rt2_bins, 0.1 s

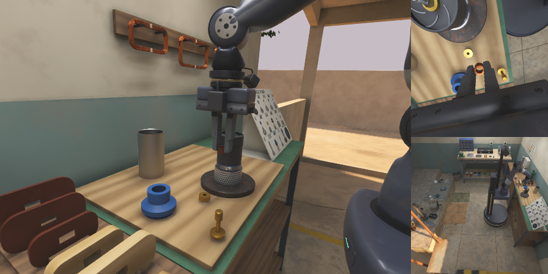R 427 108 154, 0 0 -100, -100 0 0, 17. Base. Camera 237 497 281, 50 -83 -25, -85 -52 4

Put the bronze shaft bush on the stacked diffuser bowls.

0 132 113 138 128 128 128 236 128 128 128
